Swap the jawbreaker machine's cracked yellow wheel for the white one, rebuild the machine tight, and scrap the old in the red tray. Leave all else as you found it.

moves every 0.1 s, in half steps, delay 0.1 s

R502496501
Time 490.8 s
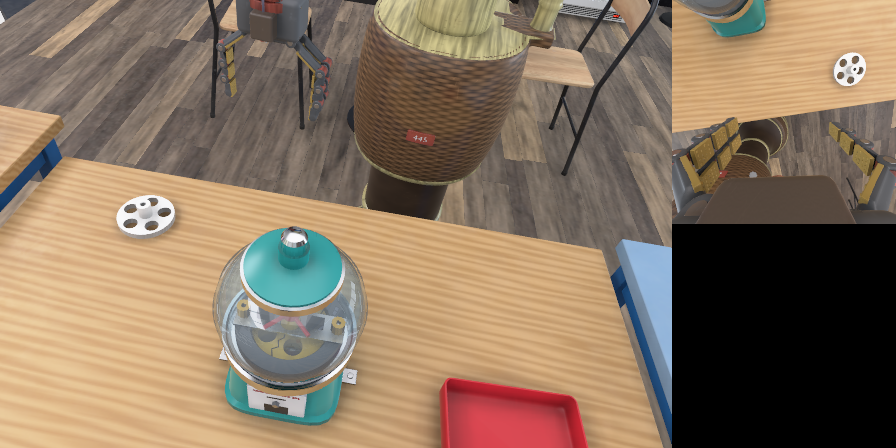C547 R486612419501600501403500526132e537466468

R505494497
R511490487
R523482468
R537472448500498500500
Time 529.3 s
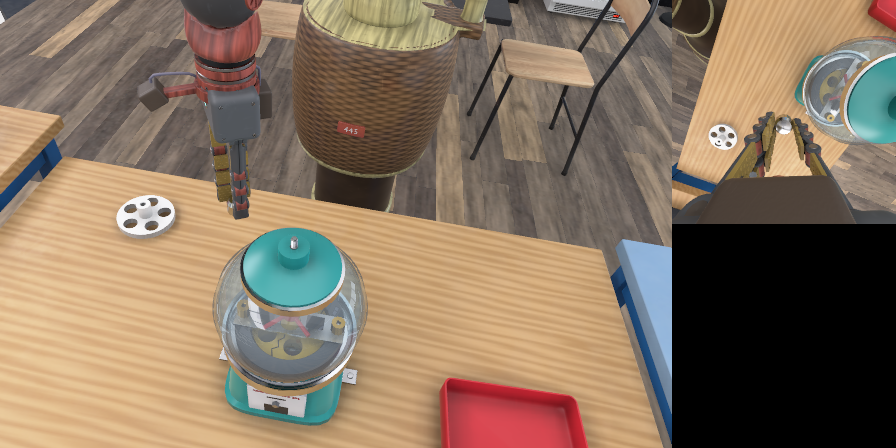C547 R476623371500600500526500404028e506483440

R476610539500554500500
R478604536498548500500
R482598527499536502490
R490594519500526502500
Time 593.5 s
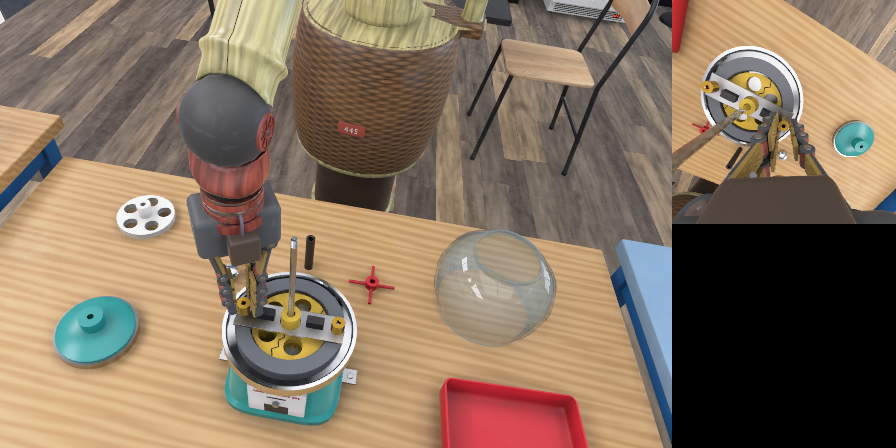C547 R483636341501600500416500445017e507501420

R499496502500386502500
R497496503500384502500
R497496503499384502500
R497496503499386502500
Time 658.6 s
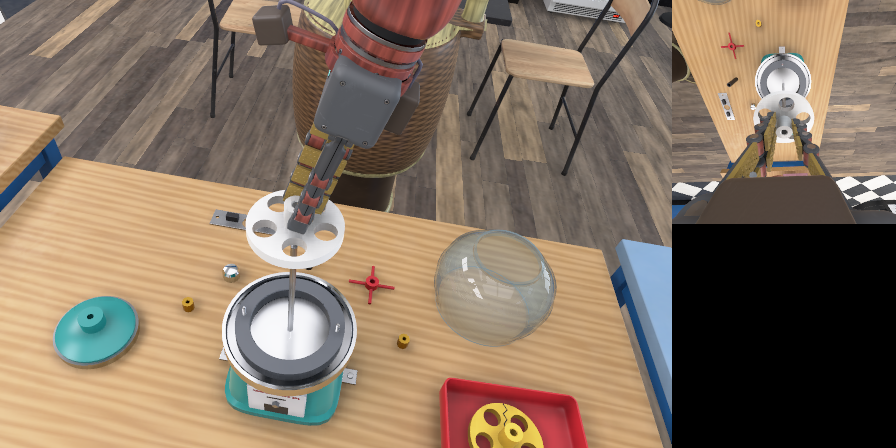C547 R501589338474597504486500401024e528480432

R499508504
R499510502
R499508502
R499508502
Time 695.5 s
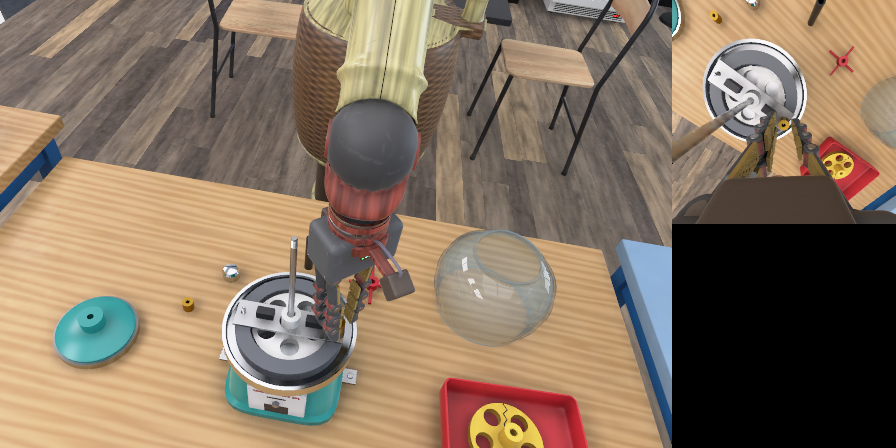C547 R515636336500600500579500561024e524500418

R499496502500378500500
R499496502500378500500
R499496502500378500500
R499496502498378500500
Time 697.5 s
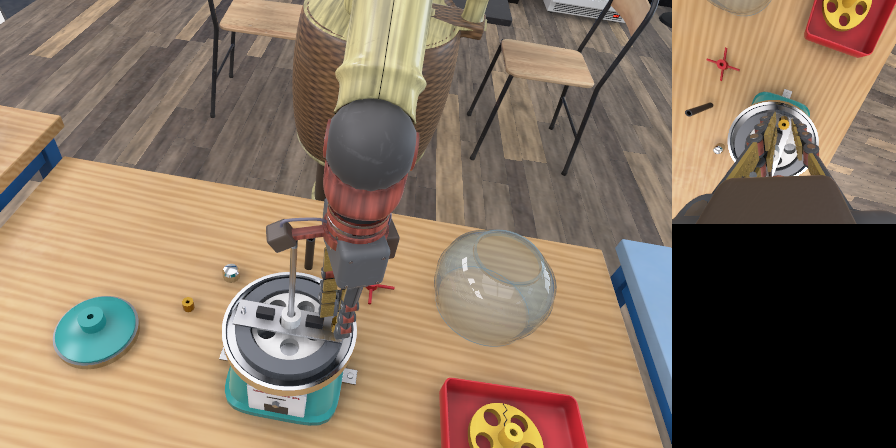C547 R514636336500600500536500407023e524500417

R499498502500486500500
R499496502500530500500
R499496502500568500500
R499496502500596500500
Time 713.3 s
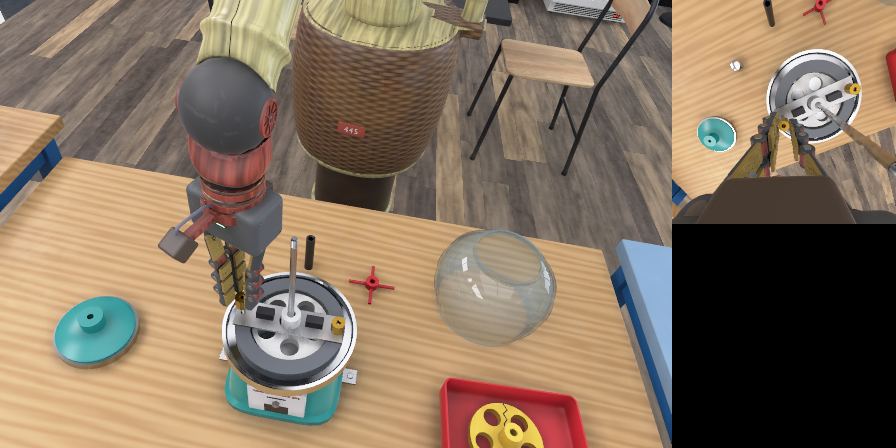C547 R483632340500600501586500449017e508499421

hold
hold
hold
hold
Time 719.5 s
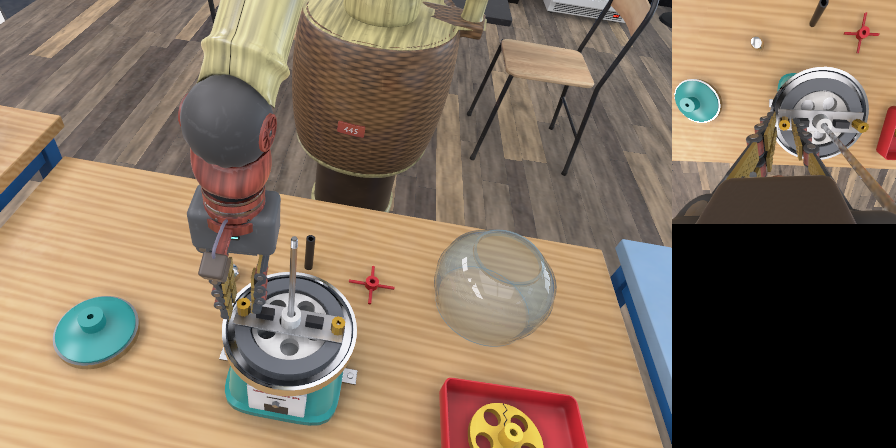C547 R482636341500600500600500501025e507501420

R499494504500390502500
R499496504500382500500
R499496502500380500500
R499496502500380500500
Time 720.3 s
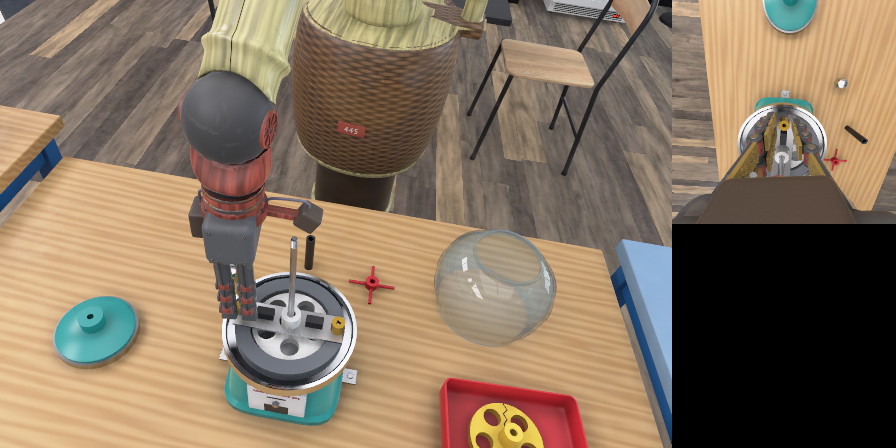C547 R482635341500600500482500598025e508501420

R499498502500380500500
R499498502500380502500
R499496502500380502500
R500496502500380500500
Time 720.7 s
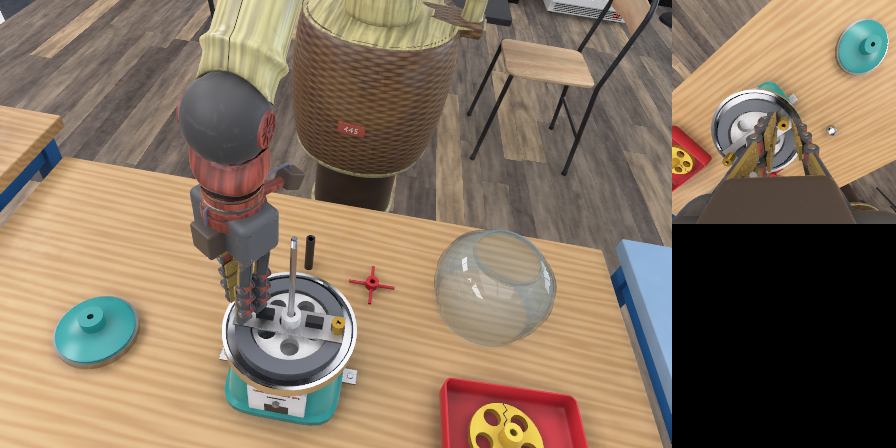C547 R482635341500600500413500549025e507501420

R500496502500380500500
R499498502500380502500
R499496502500380502500
R500496502500380500500
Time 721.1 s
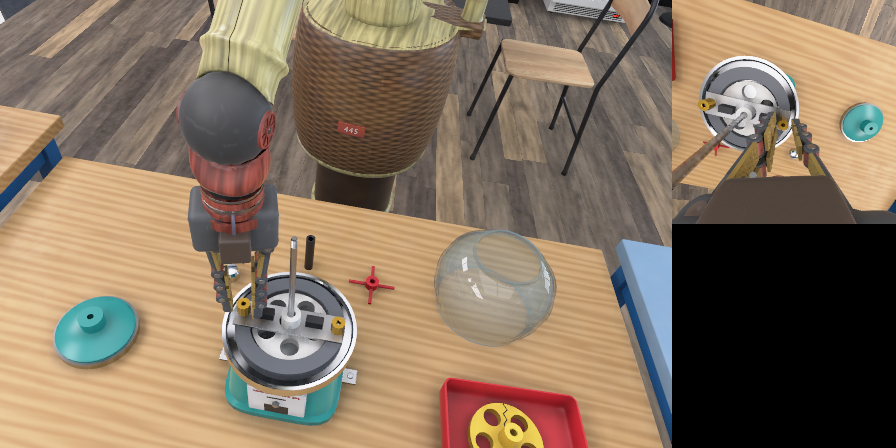C547 R482635341500600500406500465025e507501420

R500496502500380500500
R500496502500380500500
R500496502500380502500
R499496502500380502500
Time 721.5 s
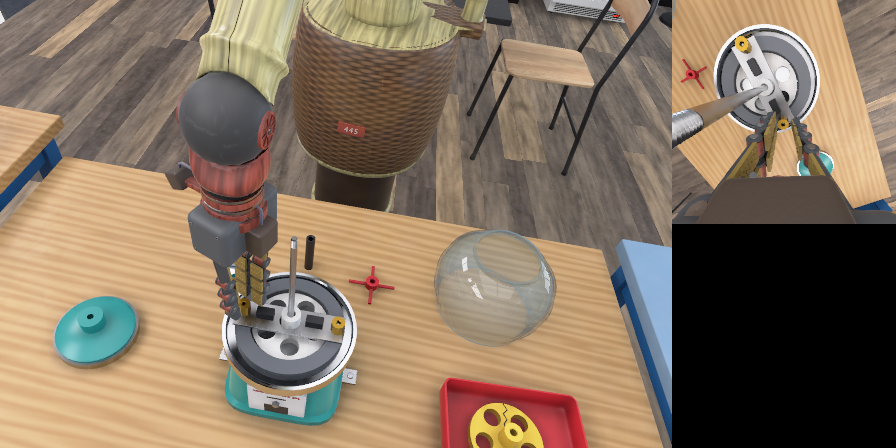C547 R482635341500600500457500410025e507501420

R501498504500380500500
R500498502500380500500
R500498502500384500483
R499498502500396500500
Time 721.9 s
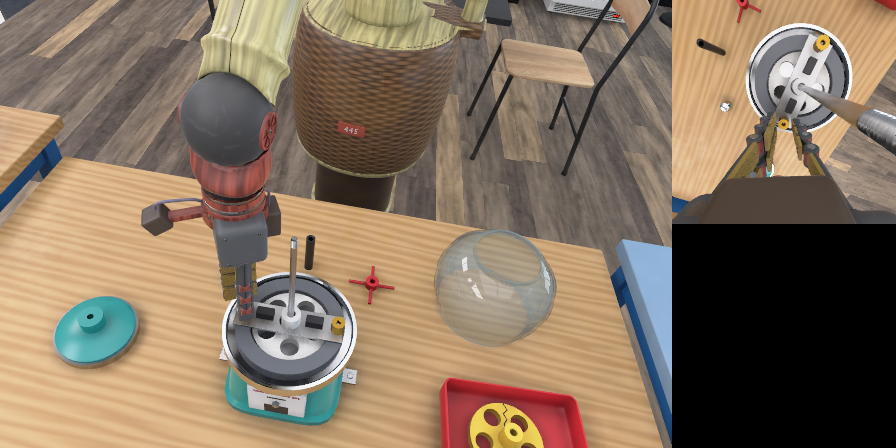C547 R482635340500600500551500414025e508501420

R499498504500416500500
R499498504498450500500
R500496502498488500500
R500496502500530500500
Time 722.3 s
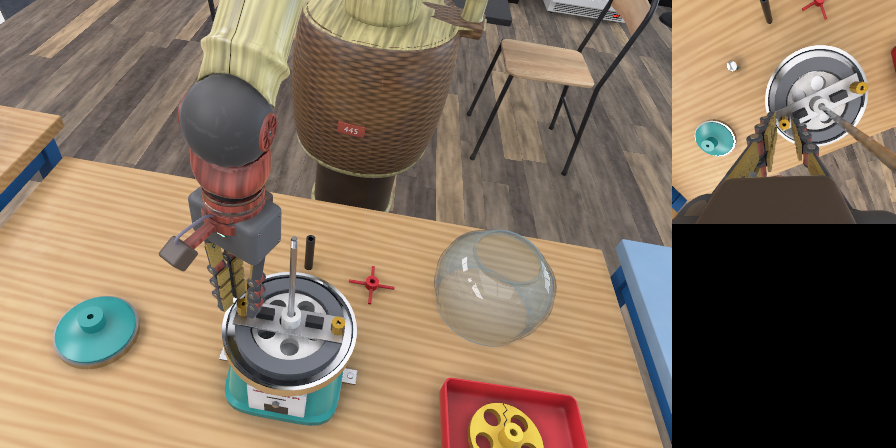C547 R482636341500600500586500449019e508501420

R499496502500566500500
R499496502500594498500
R499496502500610498500
R499496502500618500500
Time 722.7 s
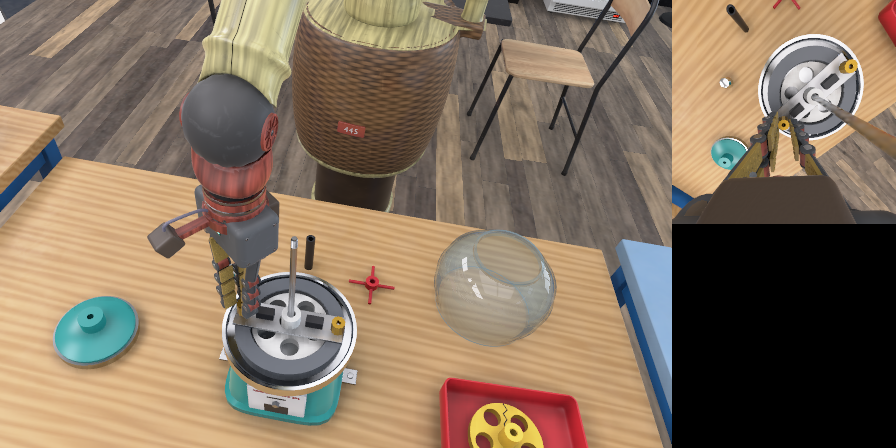C547 R482636341500600500549500413017e507501420

R499496502500620500500
R499496502500620500500
R498496500500620498500
R498496500500620498500
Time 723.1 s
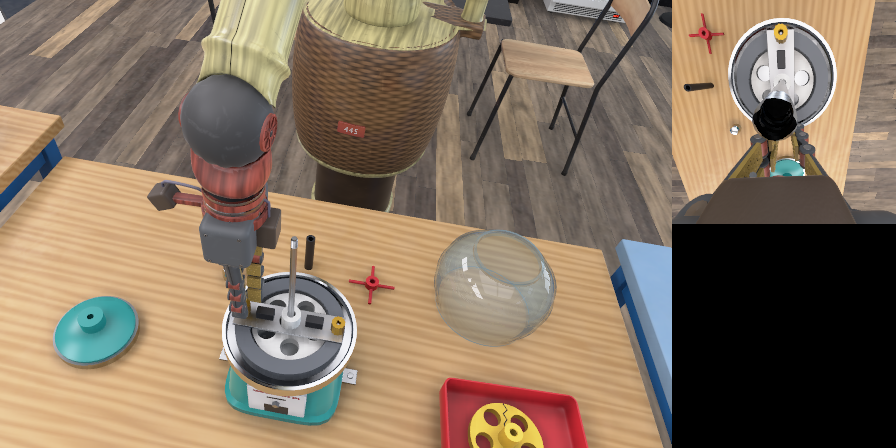C547 R482636341500600500466500406017e507502420

R498496500498620499500
R498496500498620500500
R498496500500620498500
R498496500500620498500
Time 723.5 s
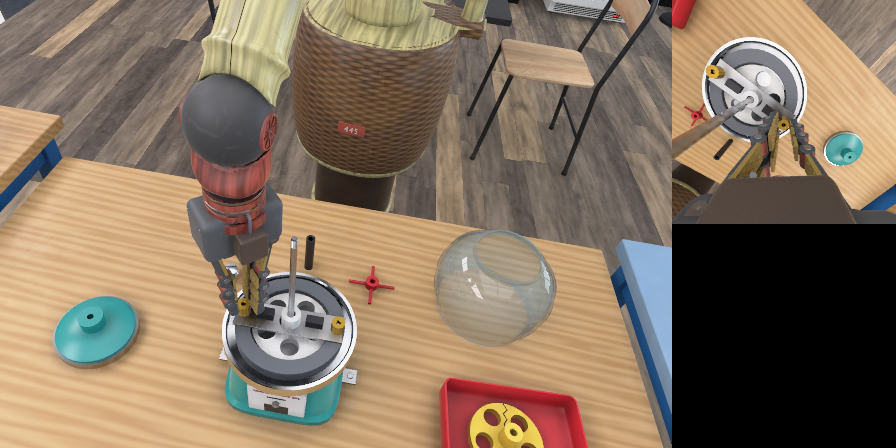C547 R482636341500600500406500466017e507502420

R498496500498620500500
R498496500498620500500
R498496500498620499500
R496496501498620499500
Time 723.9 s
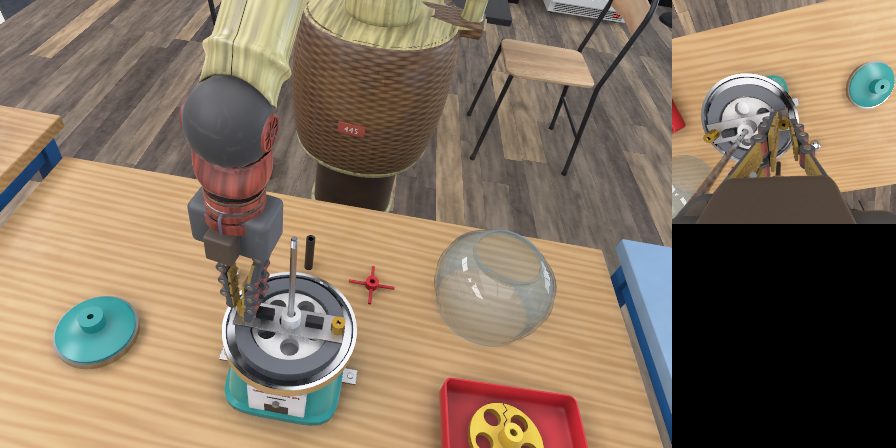C547 R483636341500600501414500550017e507502420

R496496501498620500500
R496496501498620500500
R496496501498620499500
R496496501498620499500
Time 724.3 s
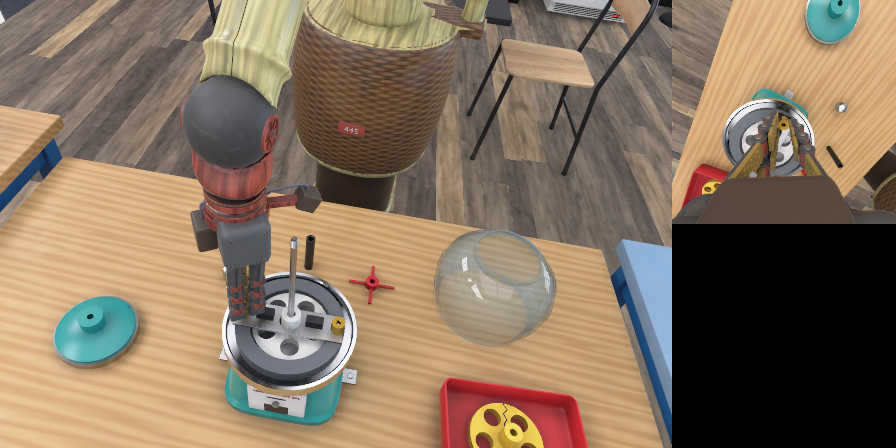C547 R483636341500600501483499599017e507502420

R496496501498620500500
R496496501498620500500
R497496503498620500500
R497496503500620500500
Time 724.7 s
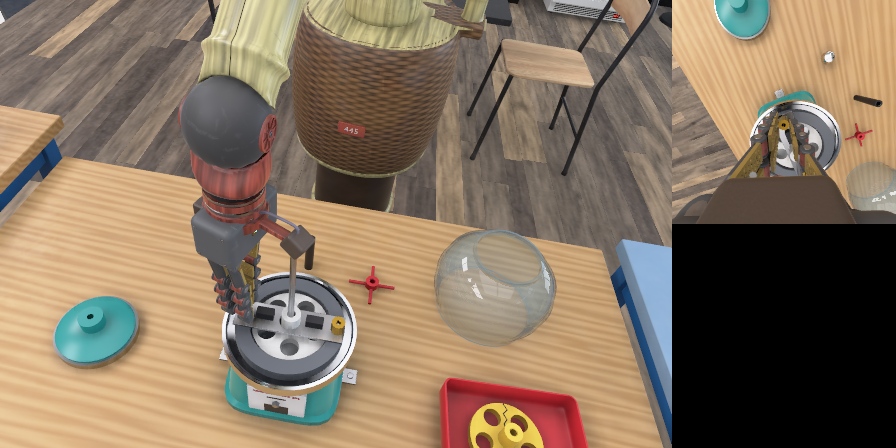C547 R483636341501600500564499576017e507502420

R497496503500618500500
R497496503500606500500
R497496503500586500510
R499496502500550500507
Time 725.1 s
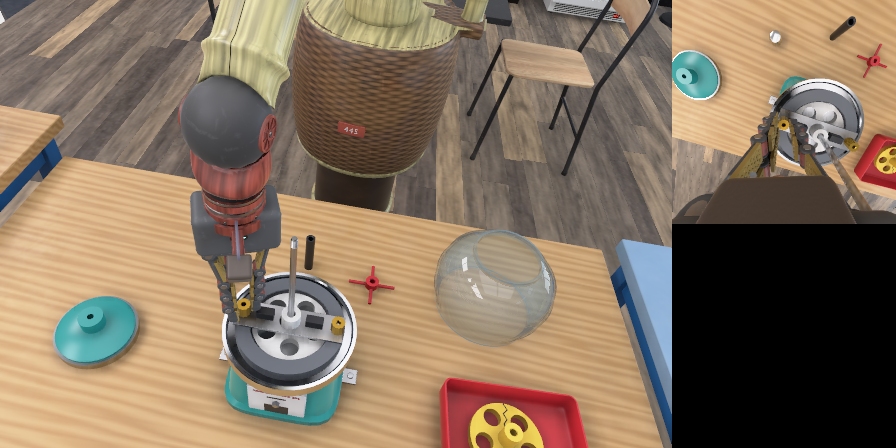C547 R483636341500600500600500507017e507502420

hold
hold
R499496502500500500500
hold
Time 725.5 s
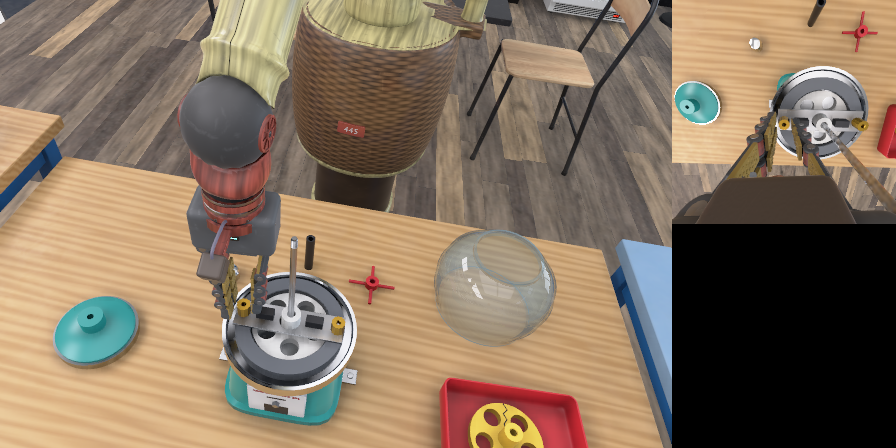C547 R482636341500600500600500492024e507502420

hold
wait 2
R499496504500466500500
R499494504500430500500
R499494504498402500500
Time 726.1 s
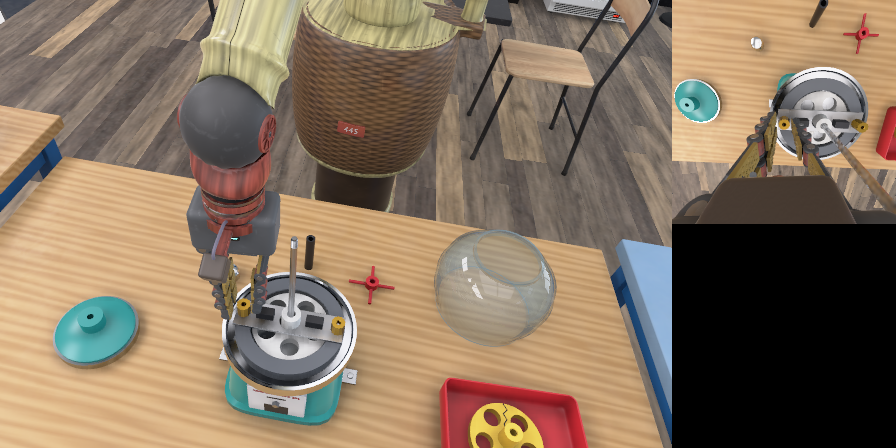C547 R482636341500600500600500508024e507502420

R499494502499388502500
R499496502500380502500
R500496502500378500500
R500496502500378500500
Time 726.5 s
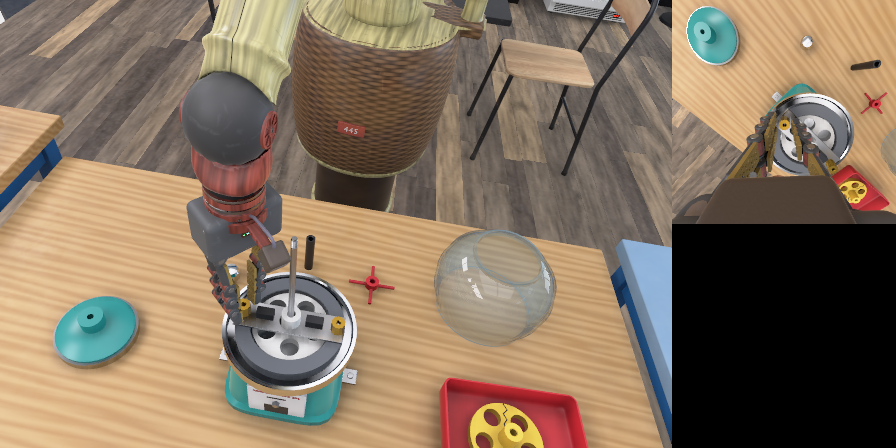C547 R482636341500600500562500578024e508501420

R499496502500378500500
R499496502500378502500
R499496502500378502500
R499496502500378500500
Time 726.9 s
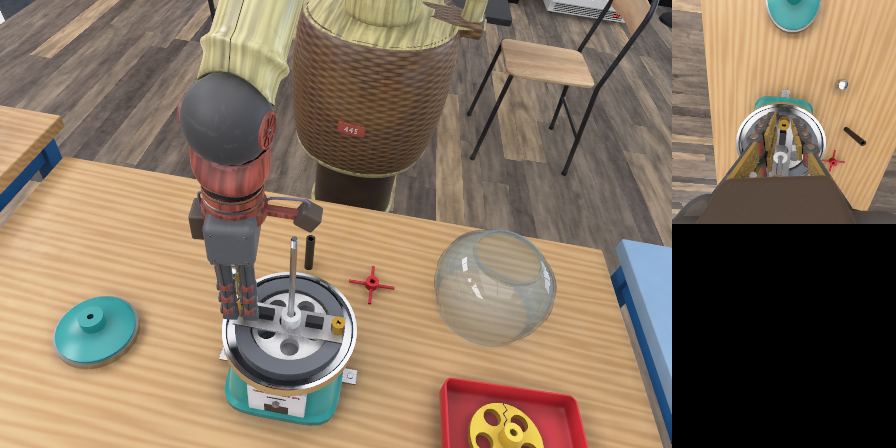C547 R482636341500600500478500598024e508501420

R499496502500378500500
R499498502500378500500
R499496502500378502500
R499496502500378502500
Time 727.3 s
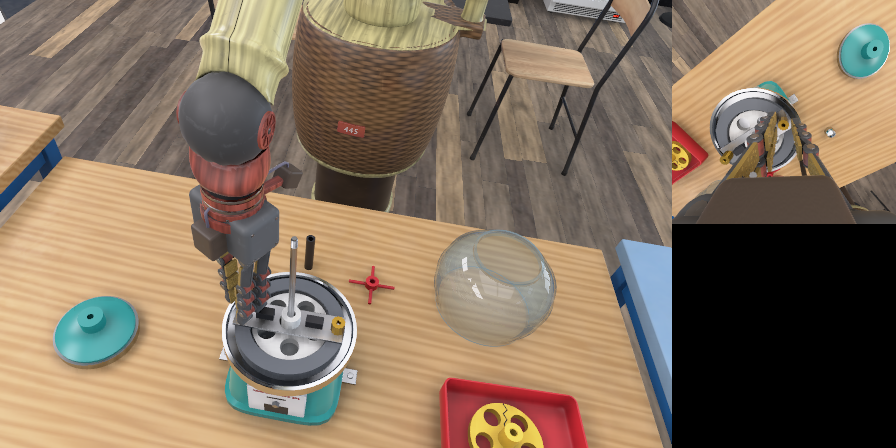C547 R482636341500600500416500554024e507501420

R500496502500378500500
R500498502500378500500
R499498502500378500500
R499496502500378502500
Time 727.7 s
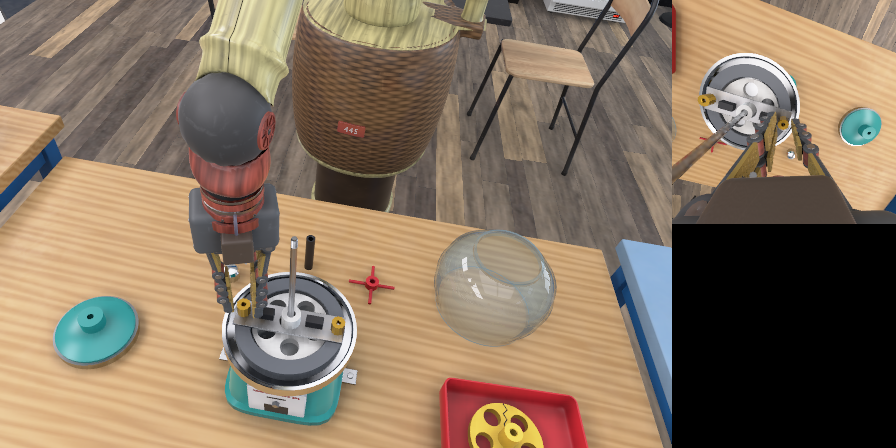C547 R482636341500600500405500469024e507501420

R500496502500378502500
R500496502500378500500
R500498502500380500484
R500498502498394500500
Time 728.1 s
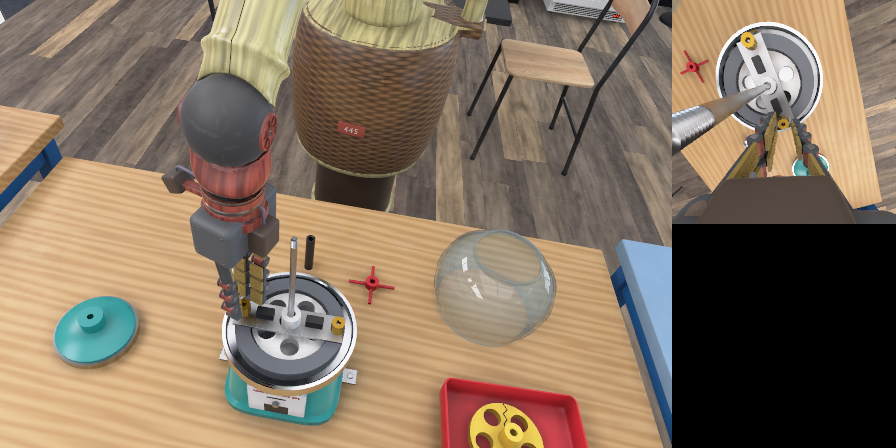C547 R482636341500600500474500403024e507502420

R500500502500414500500
R499498502500448500500
R499496502500486500500
R499496504500530500500
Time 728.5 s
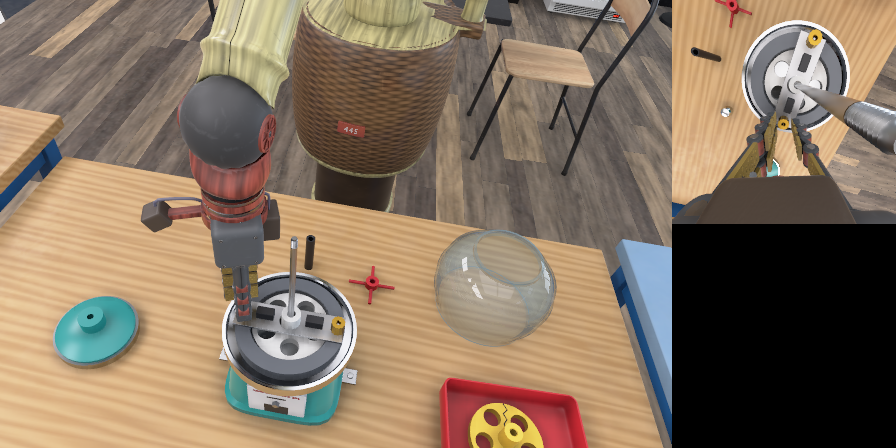C547 R482636340500600500525500403024e507502420

R500496502500568500500
R500496502498596500500
R500496500498614500500
R500496500500622498500
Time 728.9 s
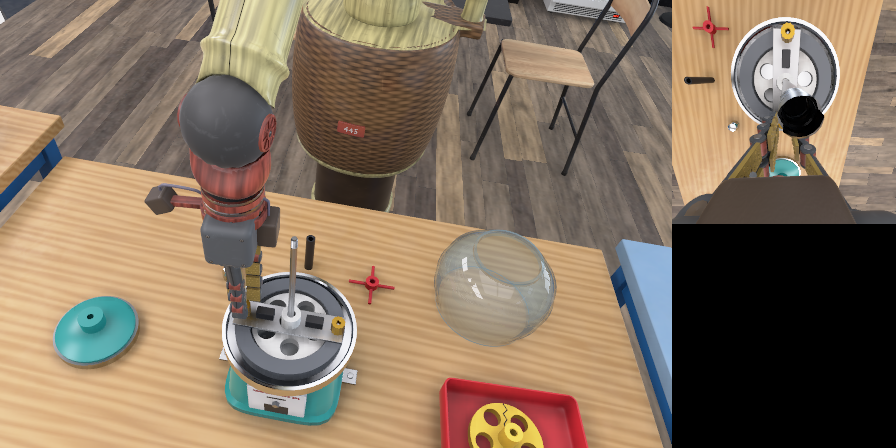C547 R482636341499600500473500404018e508501420

R498496500500622498500
R498496500498622499500
R498496500498622500500
R498496500500622500500
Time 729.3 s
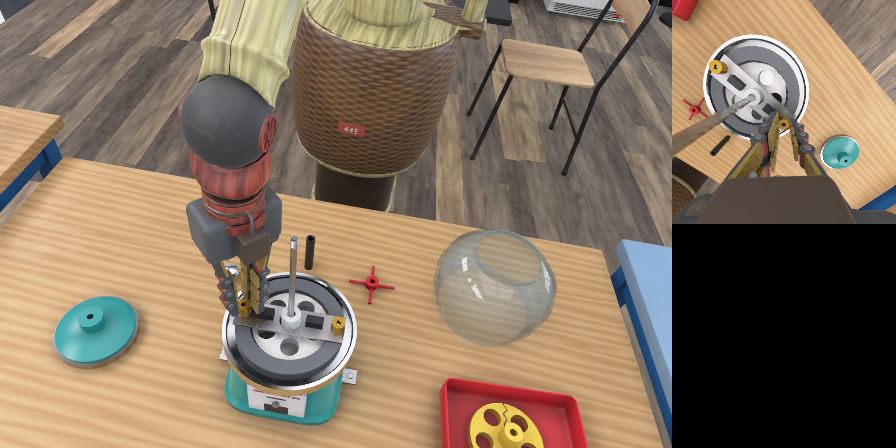C547 R482636341500600500408500460016e507502420

R498496500500622498500
R498496500498622499500
R498496500498622500500
R498496500498622500500
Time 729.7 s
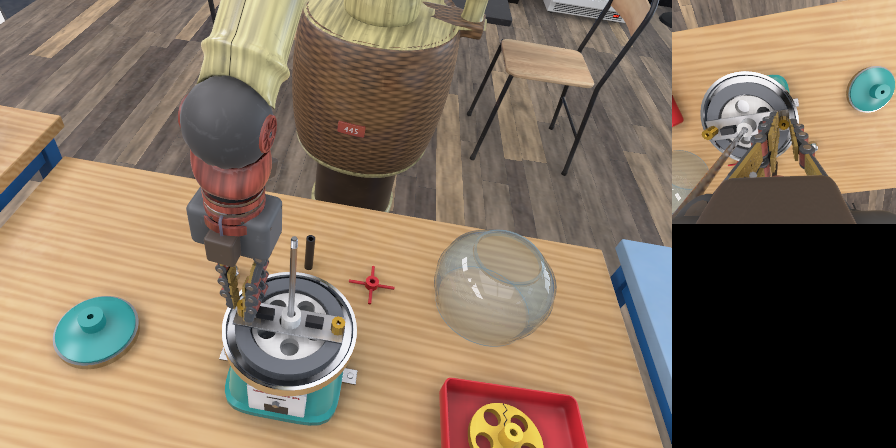C547 R482636341500600501411500546016e507502420

R498496500498622499500
R496496501498622499500
R496496501498622500500
R496496501498622500500
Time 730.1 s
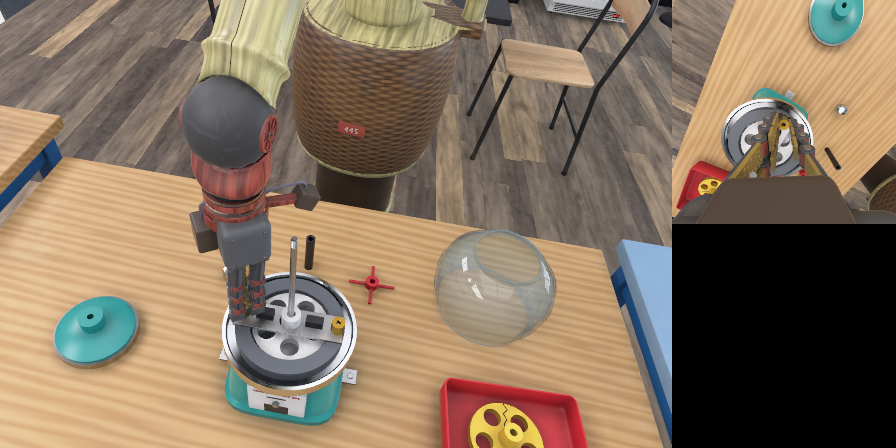C547 R483636341500600501480500598016e507502420

R498496500498624500500
R498496500498624500500
R497496503498622500500
R497496503498622500500
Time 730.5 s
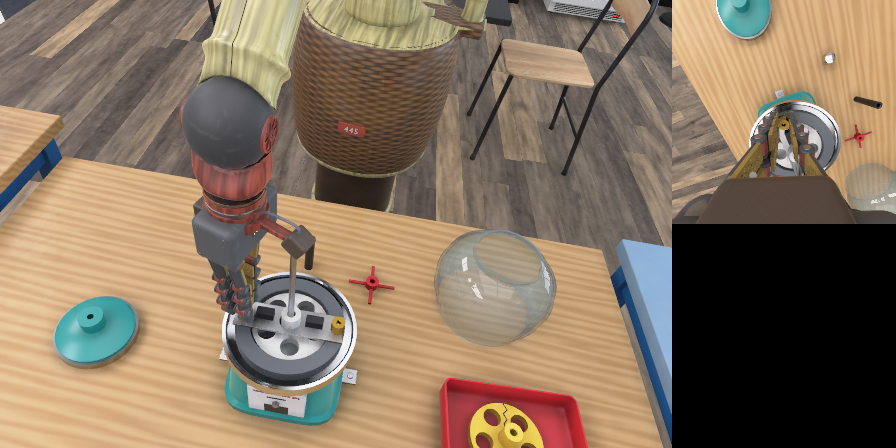C547 R483636341500600501555500584016e508502420

R497496503498620500500
R497496503500606500500
R497496503500586500510
R497496503500552500508
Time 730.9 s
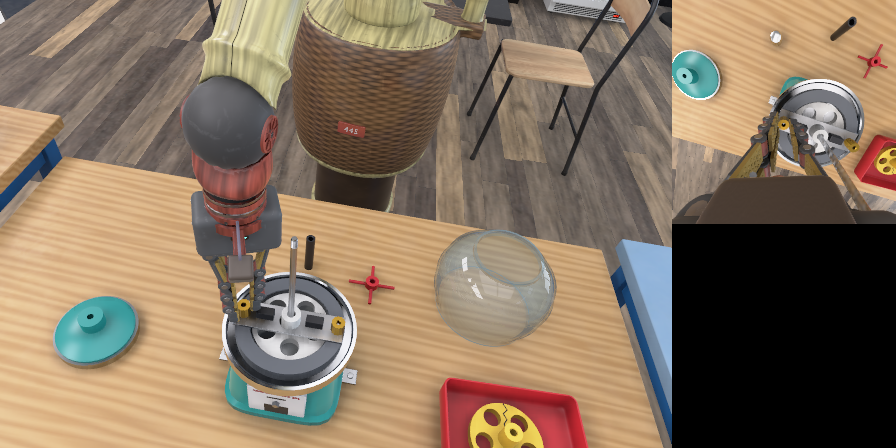C547 R483636341500600500599500515016e508502420

hold
hold
R499496502
hold
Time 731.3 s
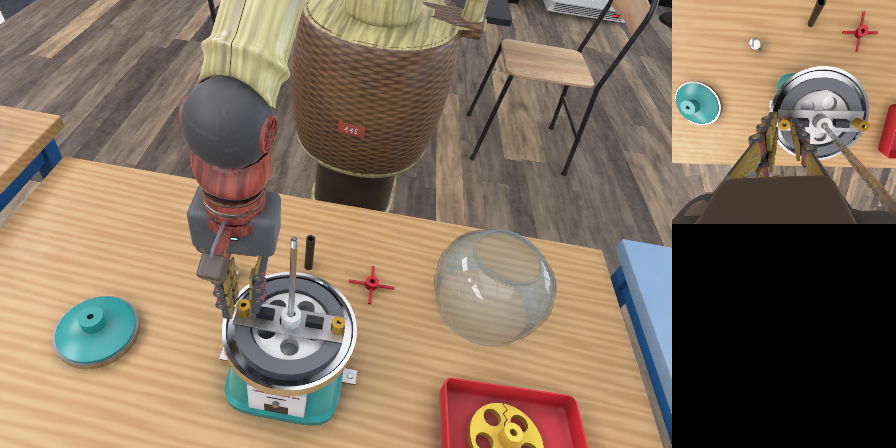C547 R482636341500600500600500492025e507502420

hold
hold
hold
R499496502498472500500
R499496502498440500500
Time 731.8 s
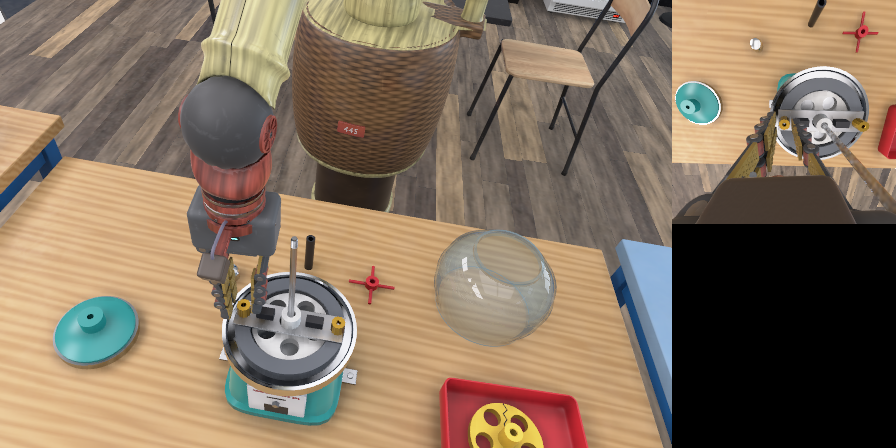C547 R482636341500600500600500492024e507502420

R499494504500412500500
R501494504500398500500
R499494502500390500500
R499496502500388502500
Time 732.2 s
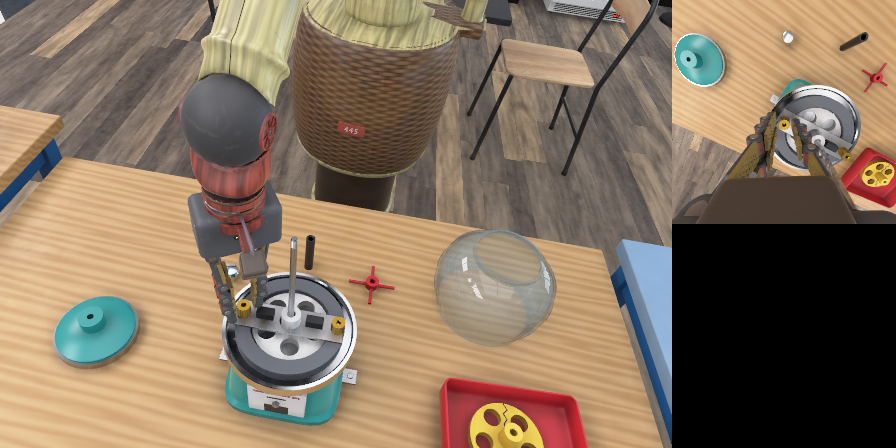C547 R482636341500600500588500548024e507501420

R499496502500388502500
R500496502500390500500
R499496502500390500500
R499498502500390500500
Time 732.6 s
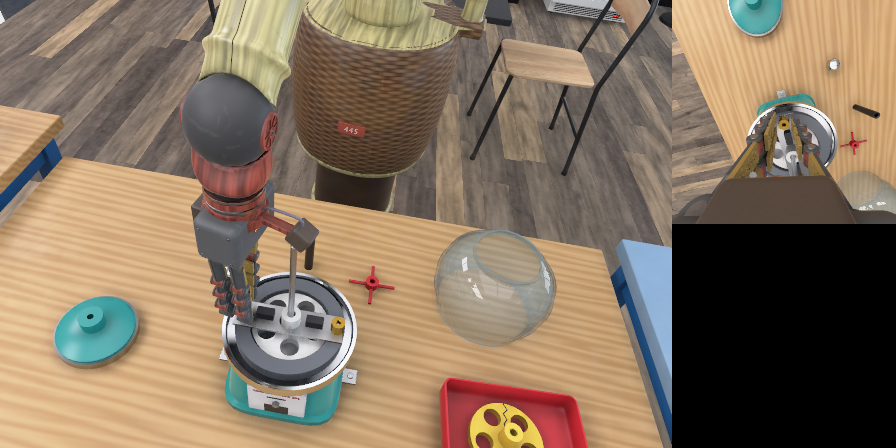C547 R482636341500600500526500597024e508501420

R499498502500388500500
R499496502500388500500
R499496502500390502500
R499496502500390502500
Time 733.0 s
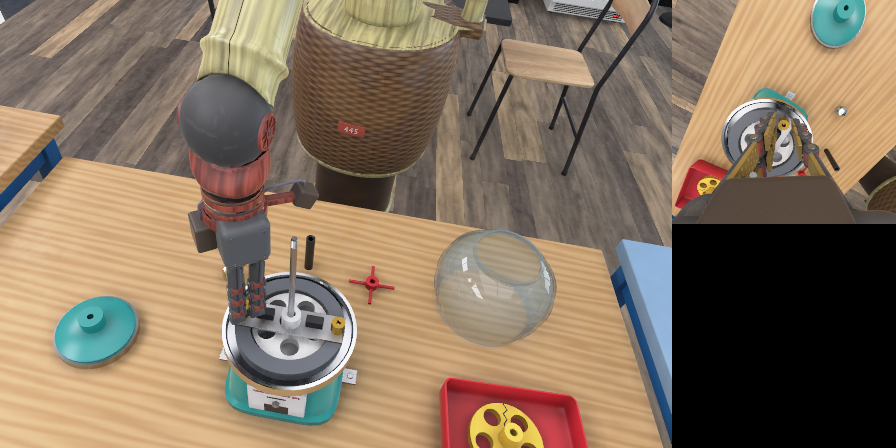C547 R482636341500600500448500585024e507501420

R500498502500388500500
R499498502500392500483
R499498502500404500500
R499498502500424500500
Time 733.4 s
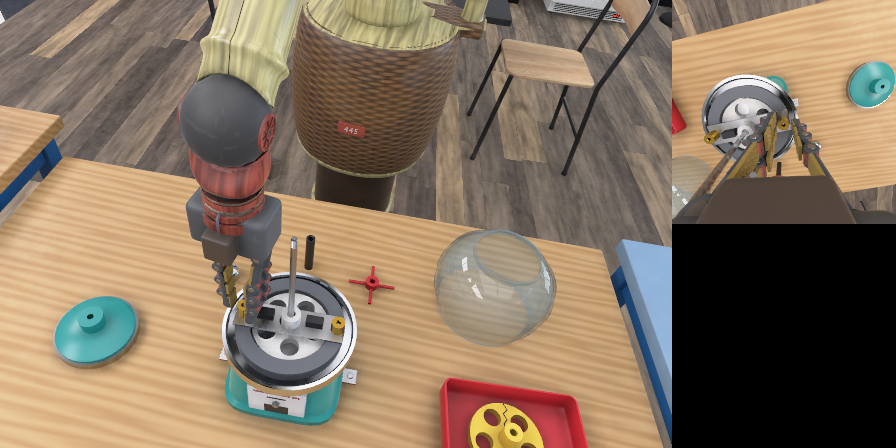C547 R482636341500600500401500514024e507502420

R500498502500456500500
R500498502500488500500
R500496502500528500500
R499496502498562500500
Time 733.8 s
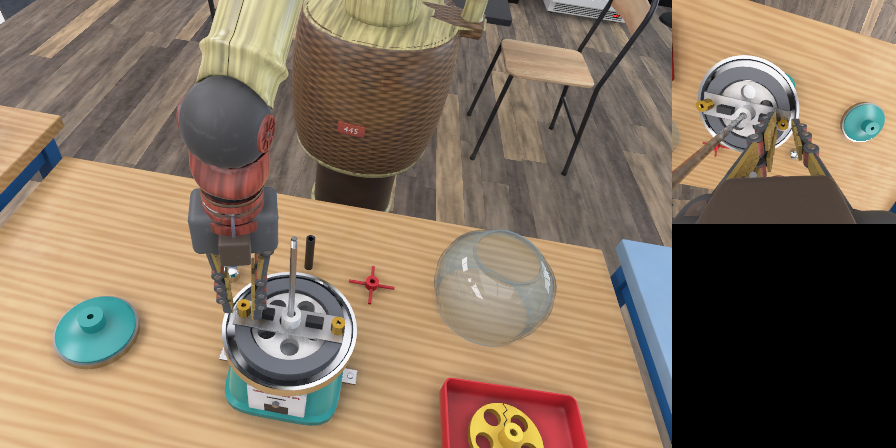C547 R482636341500600500401500489024e507502420

R499498502498590500500
R499498504500606500500
R499496502500614498500
R499496502500616498500
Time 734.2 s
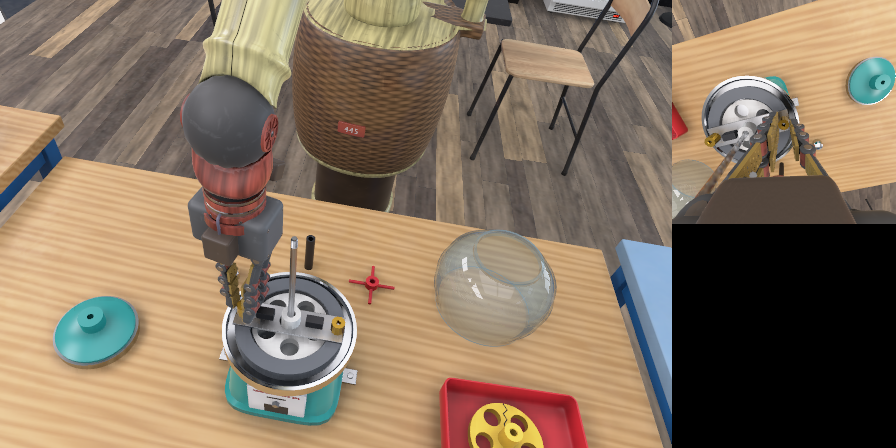C547 R482636341500600500415500553017e507502420

R499496502500616500500
R499496502498616500500
R499496502498616500500
R496496501498612500500
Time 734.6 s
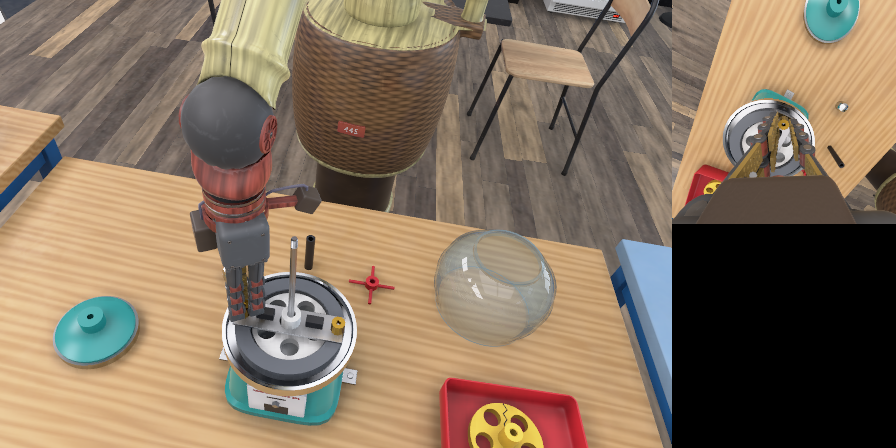C547 R483636341500600500474500596017e507502420

R496496501500594500500
R497496503500574500500
R497496503498556500500
R497496503498544500500
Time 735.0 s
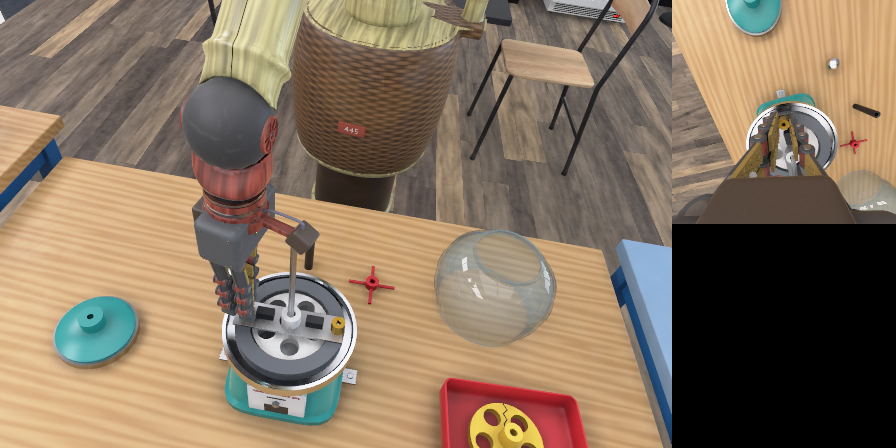C547 R483636341500600500546500589016e508502420

R497496503498538500500
R497496503500536500500
R497496503500534500500
R497496503500530500500
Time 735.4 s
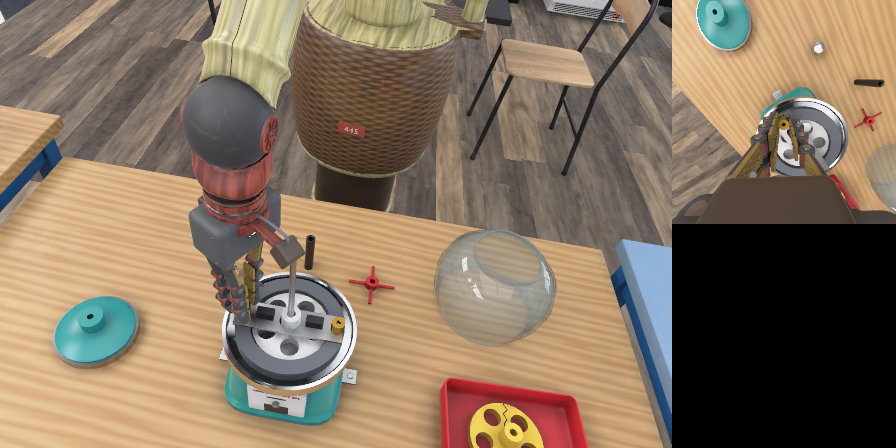C547 R483636341500600500566500575016e507502420

R497496503500518500500
hold
hold
R497496503500512500500
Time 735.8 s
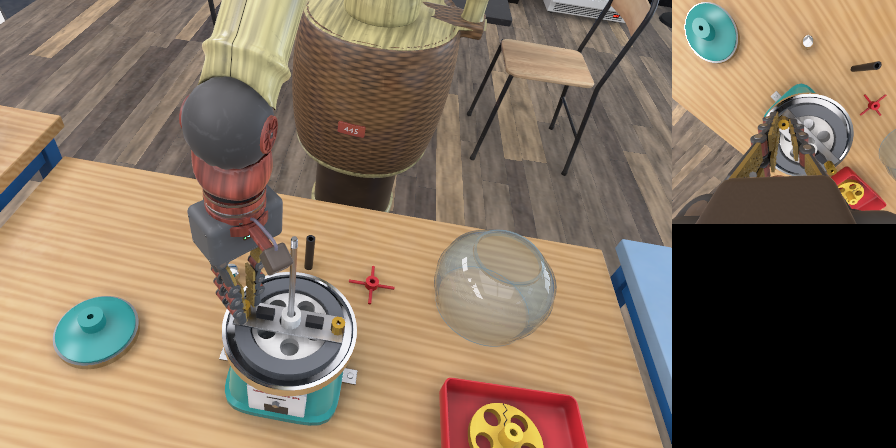C547 R483636341500600500577500564016e507502420

R497496503500522500500
R497496503500528500500
R497496503499530502500
R499496502499524502500
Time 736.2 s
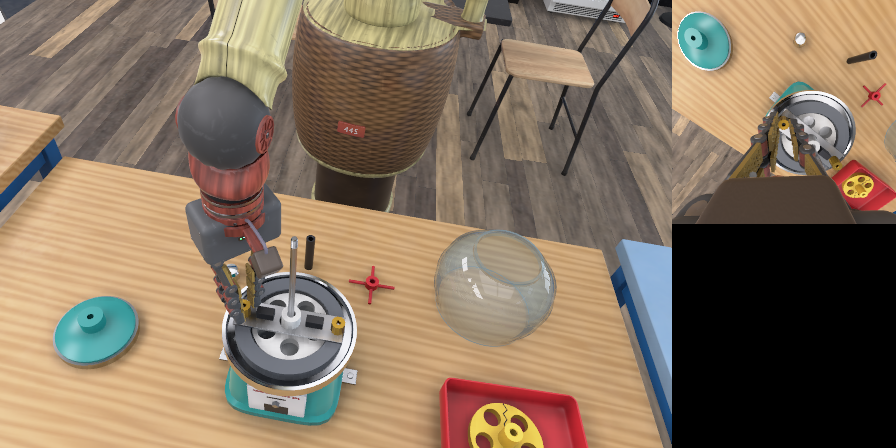C547 R483636341501600500586499551016e507502420

R499496502500500500500
hold
hold
hold
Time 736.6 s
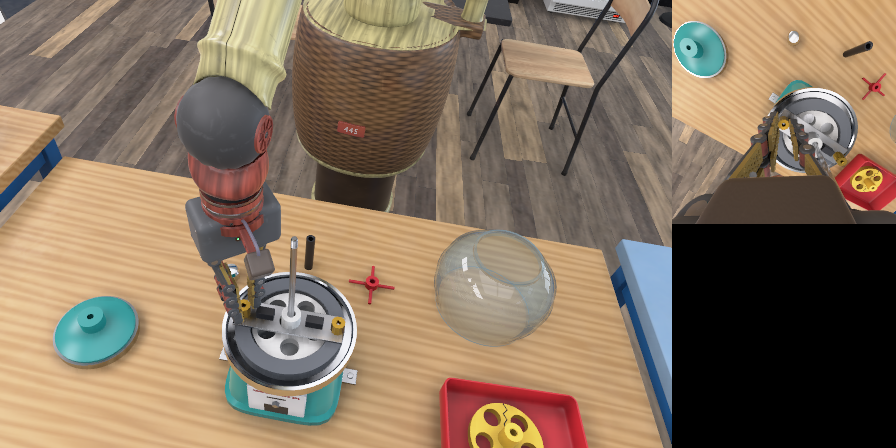C547 R483636341502600500588498548016e507502420

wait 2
R499496502498506500500
R499496502499514502500
R499496502499520502500
R499496502499520502500
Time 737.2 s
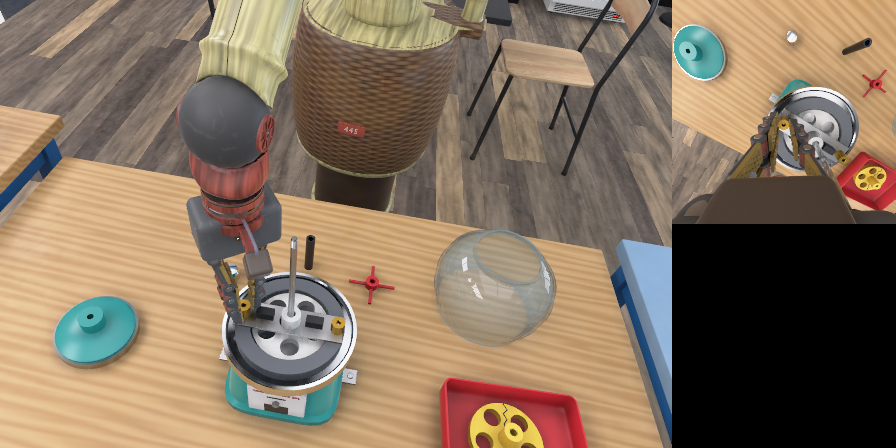C547 R483636341501600500591499542016e507502420

R499496502499514502500
hold
hold
R499496502500502500514
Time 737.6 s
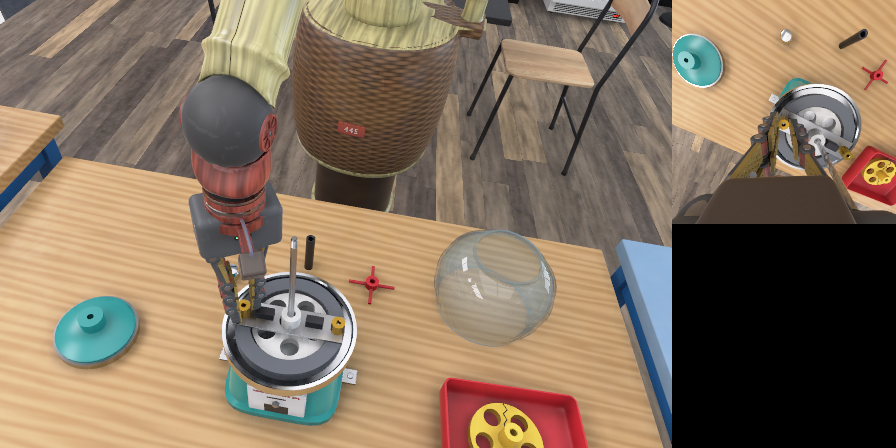C547 R483636341501600499593500537016e507501420

hold
hold
hold
hold
hold
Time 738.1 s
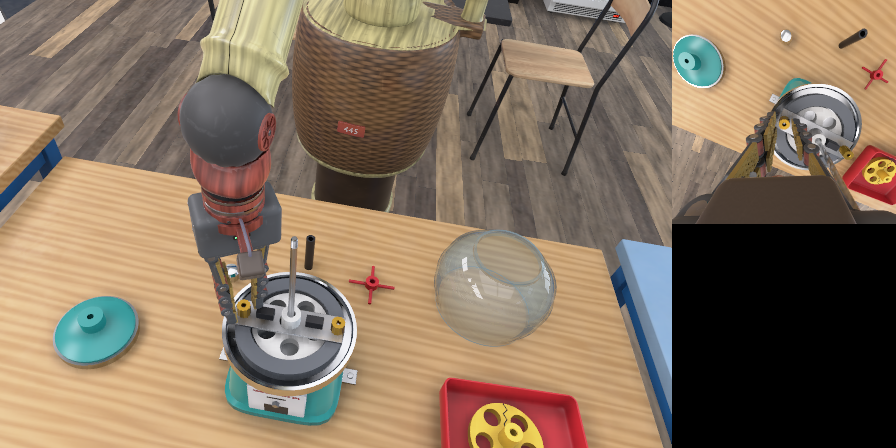C547 R482636341500600499593500536031e507501420

hold
R501486504
R499472506
R497456515498496500500
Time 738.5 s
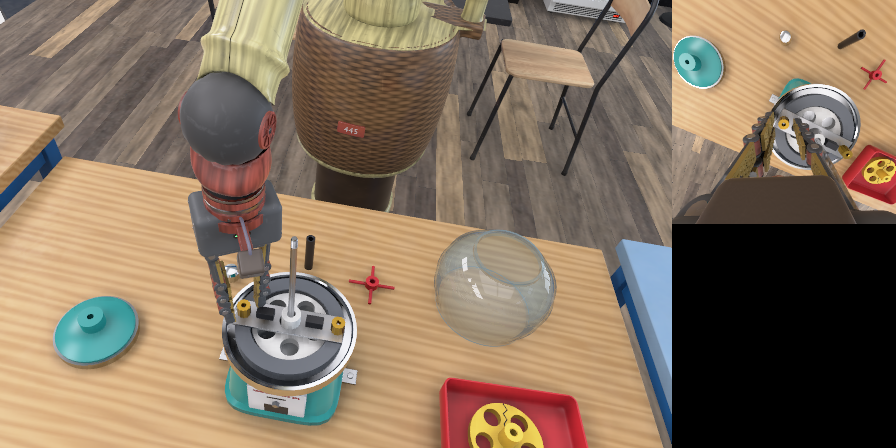C547 R483634341500600499593500536031e508500421

R495454532500490500487
R491466558500480500500
R494484578500472502500
R512496584502466501500
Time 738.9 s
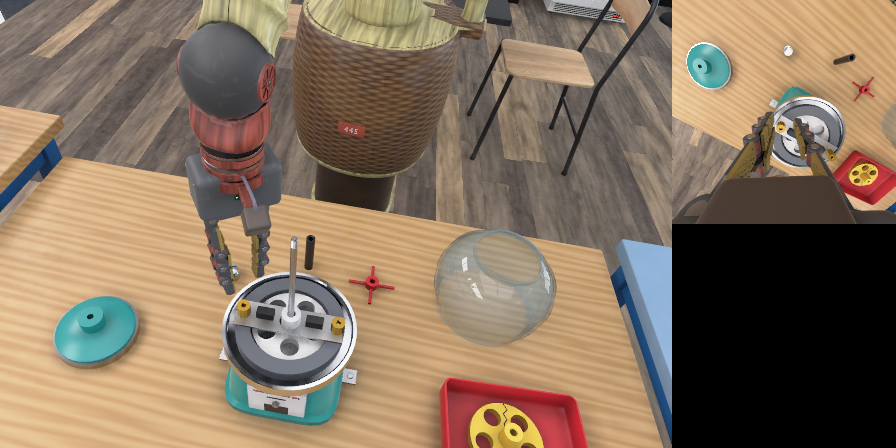C547 R481628352500600499588501548031e508491429

R537498576502464500500
R572500567502460500500
R600504558502456500500
R614518557502454501500
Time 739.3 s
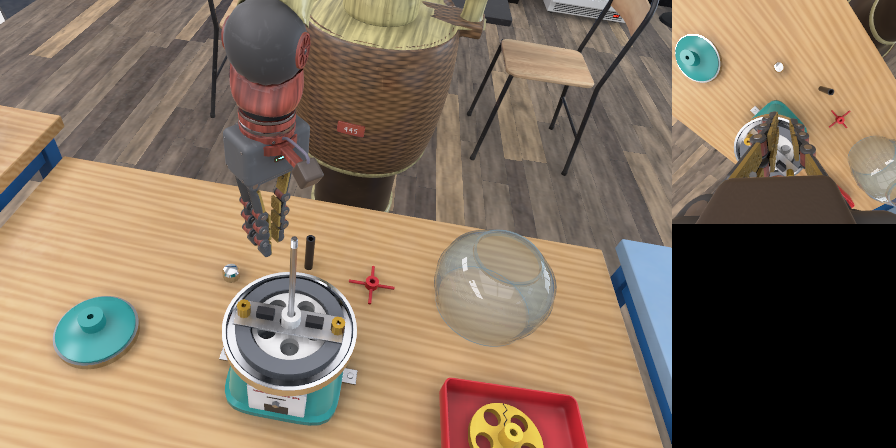C547 R495628366500600499570501572018e515483437

R614534555502454500500
R603558551502454500500
R589578544502454500500
R568598535501454498500
